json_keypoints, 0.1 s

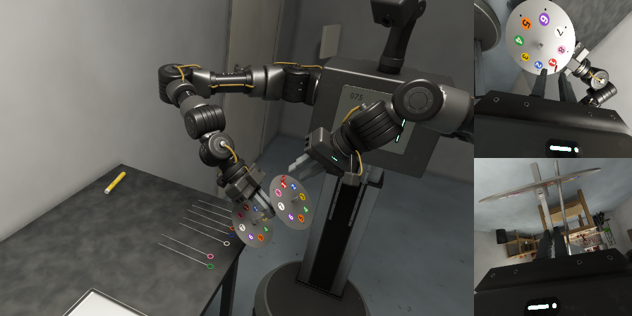R 462 -176 1038, 0 78 -62, -99 7 9, 8. L 453 -129 1169, -11 -61 -78, 37 -75 54, 24. Camera 1127 -26 1576, -81 -31 -50, -41 91 9
{"right": {"points": [462.5, -270.0, 1112.2, 476.1, -176.8, 1036.6, 448.7, -174.9, 1039.1]}, "left": {"points": [466.5, -55.6, 1262.2, 461.3, -145.7, 1180.3, 445.1, -112.9, 1156.7]}}

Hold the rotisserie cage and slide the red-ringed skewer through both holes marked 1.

{"right": {"points": [463.9, -312.9, 1109.4, 474.0, -220.9, 1032.4, 454.1, -219.5, 1034.1]}, "left": {"points": [468.3, -38.5, 1285.0, 463.0, -128.7, 1203.0, 446.9, -95.8, 1179.4]}}
